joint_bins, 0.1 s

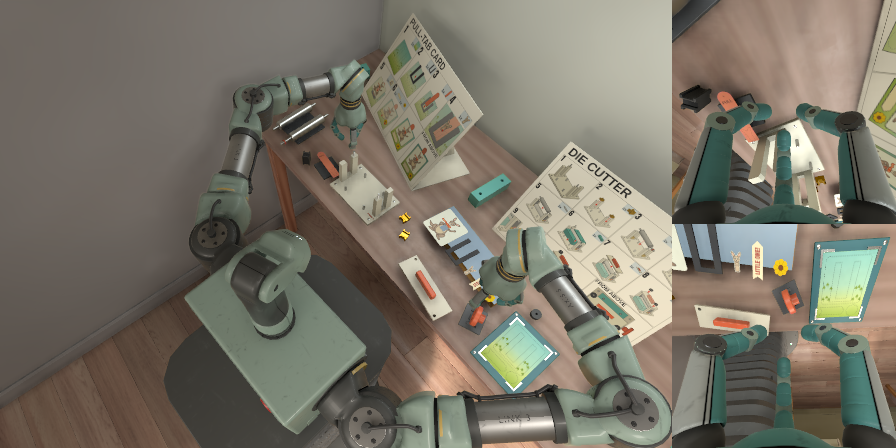R joints 110 45 -104 116 -109 102 -15, 437 -205 186, 0 0 -100, -61 -79 0, 45, tips 0 -31 146, 27 15 147, -26 15 147. L joints 93 47 -101 66 -115 99 -13, 587 406 85, 0 0 -100, 100 -2 0, 33, tips 0 25 146, 21 -13 146, -21 -12 146. Torso joints 328. Base. Camera -32 -221 1110, 32 37 -87, 74 -68 -1

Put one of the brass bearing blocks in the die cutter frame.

128 128 128 128 128 128 128 83 128 128 128 128 128 128 128 128 128 128 120 129 122 127 131 144 60 128 128 128 128 128 128 128 128 128 128 128 128 128
